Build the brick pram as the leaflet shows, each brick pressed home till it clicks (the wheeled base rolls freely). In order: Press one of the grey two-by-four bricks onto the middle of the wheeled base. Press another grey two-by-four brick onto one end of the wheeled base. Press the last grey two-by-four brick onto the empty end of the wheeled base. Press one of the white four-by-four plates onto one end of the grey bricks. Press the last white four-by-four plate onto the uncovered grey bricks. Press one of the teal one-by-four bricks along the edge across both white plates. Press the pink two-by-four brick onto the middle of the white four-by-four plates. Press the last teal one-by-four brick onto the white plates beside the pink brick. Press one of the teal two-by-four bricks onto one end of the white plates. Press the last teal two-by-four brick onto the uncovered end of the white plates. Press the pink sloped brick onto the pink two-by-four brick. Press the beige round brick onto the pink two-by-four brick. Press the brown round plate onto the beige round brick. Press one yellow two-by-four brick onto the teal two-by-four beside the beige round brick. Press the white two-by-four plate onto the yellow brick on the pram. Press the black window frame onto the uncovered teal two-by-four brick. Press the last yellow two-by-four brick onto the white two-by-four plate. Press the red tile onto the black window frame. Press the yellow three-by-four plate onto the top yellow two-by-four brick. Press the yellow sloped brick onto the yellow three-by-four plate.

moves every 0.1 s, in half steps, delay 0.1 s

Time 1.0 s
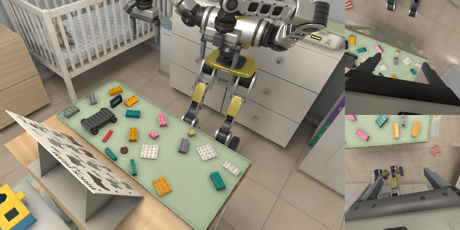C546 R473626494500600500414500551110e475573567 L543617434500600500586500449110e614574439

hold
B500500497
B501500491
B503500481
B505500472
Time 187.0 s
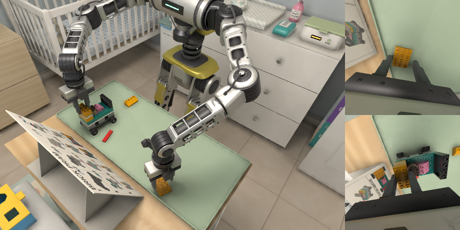C546 R416667419500600499569501573031e416605490 L496689353500600500588500548056e553602383

R502538504
hold
R502536504
R504526504
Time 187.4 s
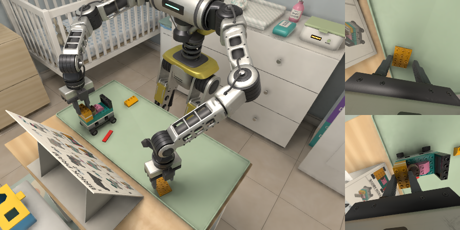C546 R416668418499600499569501573031e416605490 L496689353500600500588500548056e553602383

R504514504
R502508504
R502502502
hold
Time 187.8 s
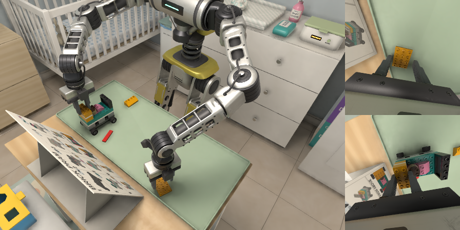C546 R416668419500600499569501573031e416605491 L496689353500600500588500548056e553602383

hold
R500502500500500500510
R500502500500500500509
hold
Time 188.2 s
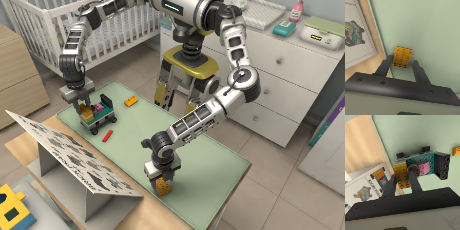C546 R416668419500600500569500573041e416605491 L496689353500600500588500548056e553602383

hold
R500494500
R500468500
R506446498500496500500
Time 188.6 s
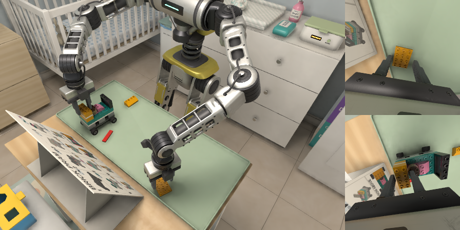C546 R416667419500600500569500573040e416605491 L496689353500600500588500548056e553602383

R534458485500486500500
R562488469500478500500
R575526463502474500500
R571556465500474500500
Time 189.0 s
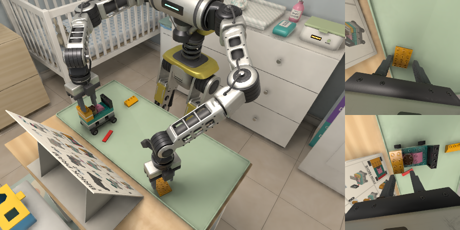C546 R426660414500600500559500581040e418601487 L496689353500600500588500548056e553602383

R556580473500472500500
R536592483500472500500
R520592490500476500500
R510580496498480500500
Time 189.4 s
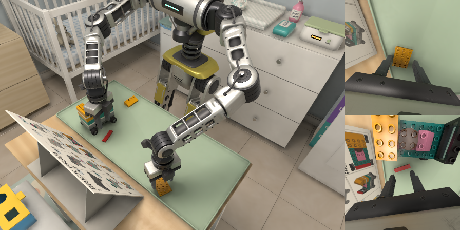C546 R437679410500600501541500591040e428609480 L496689353500600500588500548056e553602383

R502554498498488500500
R500530500500494500500
R500512500
hold
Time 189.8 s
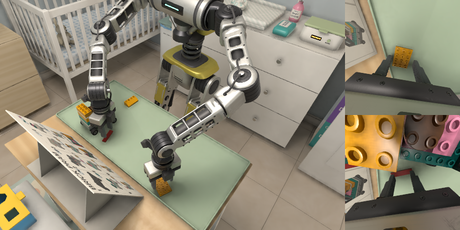C546 R437689409500600500533500594040e433614479 L496689353500600500588500548056e553602383

R500500500
hold
R500500500500500500536
hold
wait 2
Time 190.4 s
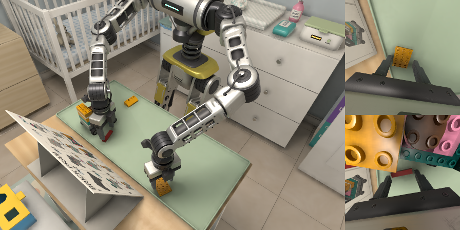C546 R437689409500600500533500594076e433615478 L496689353500600500588500548056e553602383

R500502500
R500514496
R498526494
R498526498
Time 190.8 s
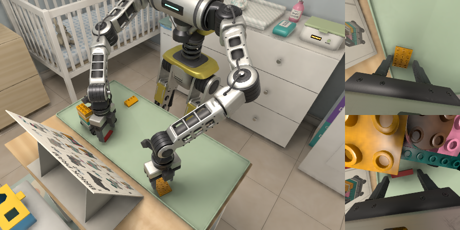C546 R437691409500600500533500594076e434615478 L496689353500600500588500548056e553602383

R500518500
hold
hold
hold
R500500500500502500477
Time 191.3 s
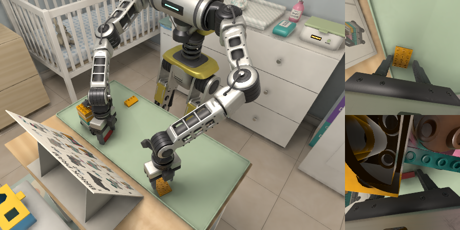C546 R437694409500600500533500594076e437617477 L496689353500600500588500548056e553602383

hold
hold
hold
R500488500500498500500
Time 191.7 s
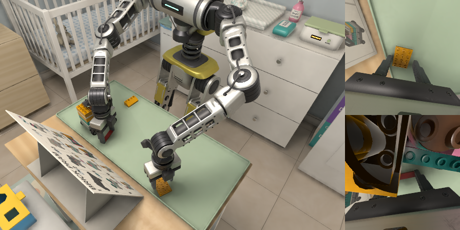C546 R437694409500600500534500594063e437617477 L496689353500600500588500548056e553602383

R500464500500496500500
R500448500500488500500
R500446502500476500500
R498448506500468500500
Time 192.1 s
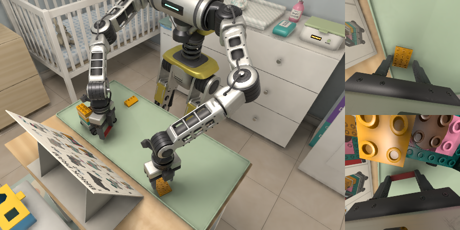C546 R437686409500600500527500596063e433614478 L496689353500600500588500548056e553602383

R500448508500466500500
R500450512500466500500
R498452516502466498500
R498454520502466498500
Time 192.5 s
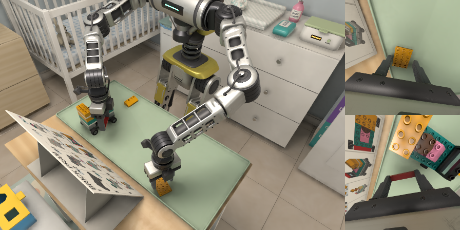C546 R437675411500600500501500600063e426608481 L496689353500600500588500548056e553602383

R500454524500466500500
R498458530500466500500
R497464536500466500500
R497470542500466500500
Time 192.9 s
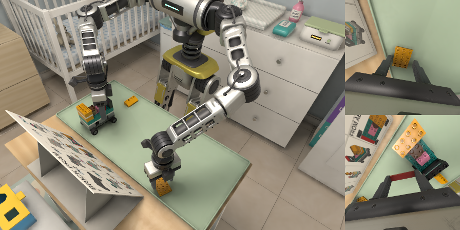C546 R436665417500600500475500597063e420603486 L496689353500600500588500548056e553602383

R497476546502466500500
R495480546502466500500
R495482548502466500500
R495484550500466500500
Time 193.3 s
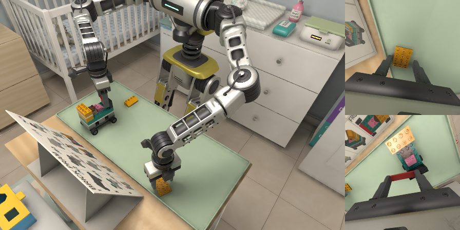C546 R435659427500600500450500587063e412599494 L496689353500600500588500548056e553602383

R497484548500466498500
R497490540502470498500
R498506526502476500500
R500518514500484500500
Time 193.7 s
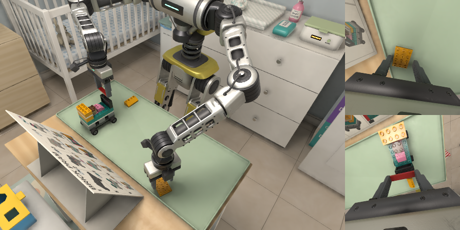C546 R434657436500600500431500572063e407598502 L496689353500600500588500548056e553602383

R500520506500494500500
R498516500
R500514498
R500512500
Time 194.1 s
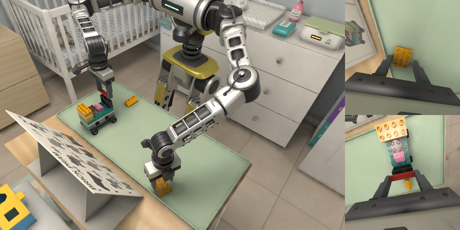C546 R434661438500600500427500568063e406599504 L496689353500600500588500548056e553602383

hold
R500504500
hold
hold
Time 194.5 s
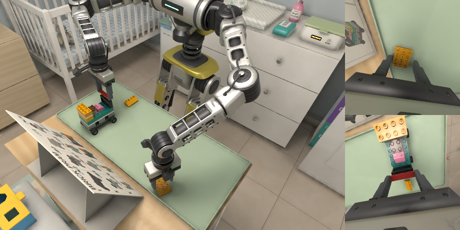C546 R434662438500600500427500569063e407600504 L496689353500600500588500548056e553602383

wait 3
R500502500
R500506500
R500508500
R498508500
R498508500
